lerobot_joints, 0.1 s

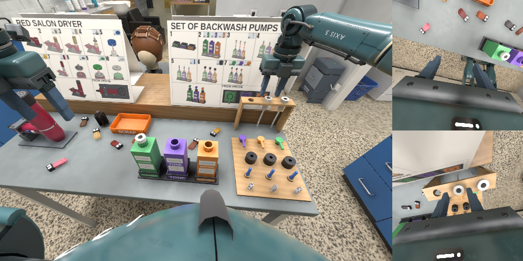R joints 102 26 -99 58 -80 93 -149, 597 -213 178, 0 -1 -100, 1 -100 1, 42. L joints 123 79 -95 119 -70 111 -133, 331 351 257, 1 0 -100, 6 -100 0, 76. Torso joints 344. Base. Head 5 46. Camera 110 7 464, 69 6 -72, 9 -100 0
{"right_j1.pos": 102.1, "right_j2.pos": 26.4, "right_j3.pos": -98.9, "right_j4.pos": 58.3, "right_j5.pos": -79.5, "right_j6.pos": 93.2, "right_j7.pos": -149.3, "right_grip.pos": 38, "left_j1.pos": 122.9, "left_j2.pos": 79.3, "left_j3.pos": -94.5, "left_j4.pos": 119.4, "left_j5.pos": -70.3, "left_j6.pos": 110.6, "left_j7.pos": -133.0, "left_grip.pos": 70, "t1.pos": 343.5, "forward.pos": 0.0, "left.pos": 0.0, "turn_left.pos": 0.0, "pan.pos": 5.1, "tilt.pos": 46.0}

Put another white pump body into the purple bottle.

{"right_j1.pos": 102.0, "right_j2.pos": 26.3, "right_j3.pos": -98.9, "right_j4.pos": 57.4, "right_j5.pos": -79.8, "right_j6.pos": 93.1, "right_j7.pos": -150.1, "right_grip.pos": 38, "left_j1.pos": 122.9, "left_j2.pos": 79.3, "left_j3.pos": -94.5, "left_j4.pos": 119.4, "left_j5.pos": -70.3, "left_j6.pos": 110.6, "left_j7.pos": -133.0, "left_grip.pos": 70, "t1.pos": 343.5, "forward.pos": -0.2, "left.pos": -0.2, "turn_left.pos": 0.0, "pan.pos": 5.1, "tilt.pos": 46.0}
